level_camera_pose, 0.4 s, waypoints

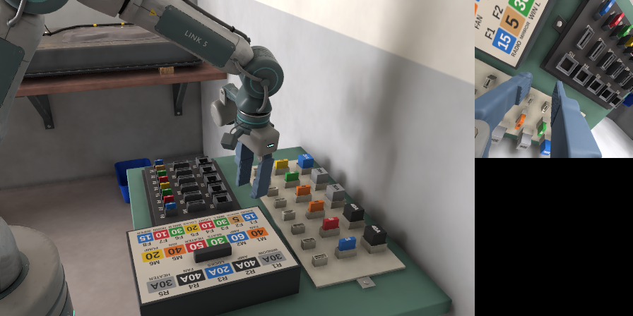R 17 455 771, -9 99 13, -57 -16 81, 39. Base. Camera 1336, 0 46 89, 100 0 0
R504614443491599513443484581039 B500500500

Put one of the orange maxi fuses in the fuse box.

R516615446492600502405492532039
